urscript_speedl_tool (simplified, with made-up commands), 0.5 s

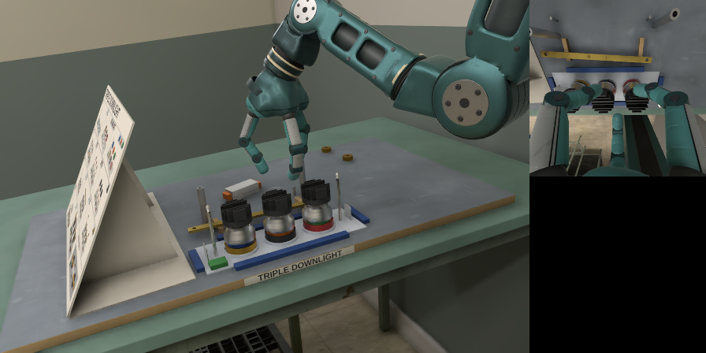R 3 264 732, 0 100 2, 98 1 -17, 55, tips 0 -35 152, 31 18 152, -31 18 152. Base. Camera 1219, -4 36 93, 99 11 0

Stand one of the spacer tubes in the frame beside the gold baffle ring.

speedl(in_tool([0.027, -0.222, -0.004, 0.00, -0.02, -0.01]), a=5)
rq_move(161)
set_thumb([0.000, 0.000, 0.000])
set_index([0.000, 0.000, 0.000])
set_middle([0.000, 0.000, 0.000])
set_base([0.000, 0.000, 0.000])
